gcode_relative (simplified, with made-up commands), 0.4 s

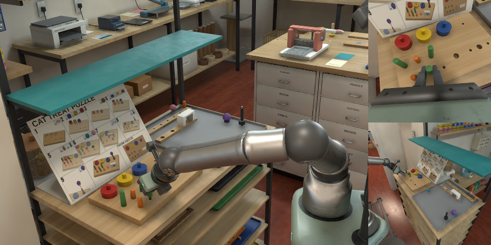R 579 131 61, 50 -41 -77, -64 -77 0, 16. Base. Camera 192 1165 832, 22 -87 -44, -97 -22 -5

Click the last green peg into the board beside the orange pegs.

G91 G1 X1.4 Y-1.3 Z-6.1 A-0.2 B0.8 C0.0 S0.0
